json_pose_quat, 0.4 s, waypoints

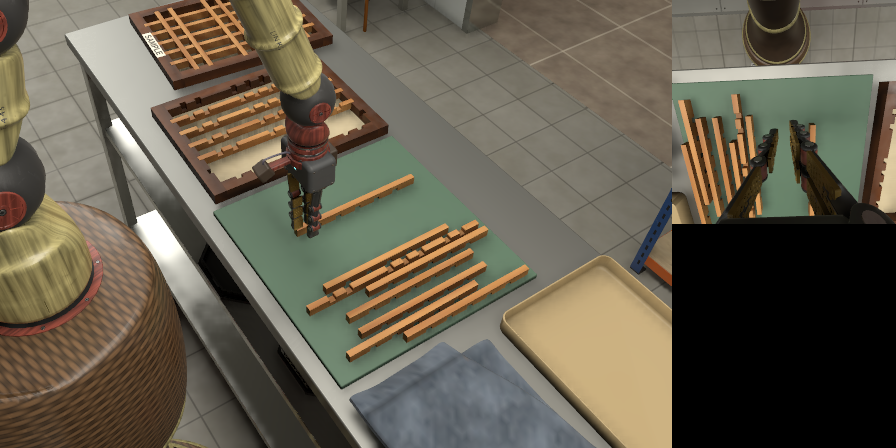R 447 -109 119, 1 1 -100, 30 95 1, 18. Base. Camera -196 -665 1056, 53 41 -74, 64 -77 3
{"arm": {"position": [0.447, -0.109, 0.119], "rotation": [0.006, 0.150, 0.989, 0.005], "gripper": 0.018}, "base": [0.000, 0.000, 0.000]}

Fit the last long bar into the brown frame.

{"arm": {"position": [0.379, -0.193, 0.098], "rotation": [0.004, 0.150, 0.989, 0.001]}}
